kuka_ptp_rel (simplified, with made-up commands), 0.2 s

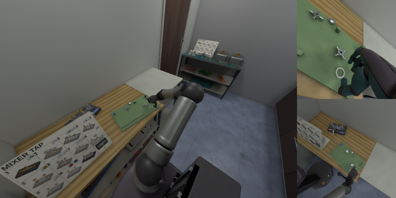R joints 89 58 38 87 6 23 -68, 401 -459 39, 1 0 -100, 99 -15 1, 27, tips 16 18 106, 16 76 108, 6 44 74, -10 40 67, -22 39 60. Torso joints 685. Base. Camera -6 87 756, 46 -56 -68, -77 -64 0

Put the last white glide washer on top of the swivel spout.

PTP_REL {A1 -0.10, A2 -0.08, A3 -0.01, A4 0.18, A5 0.03, A6 -0.17, A7 0.09}
GRIP(27.3)
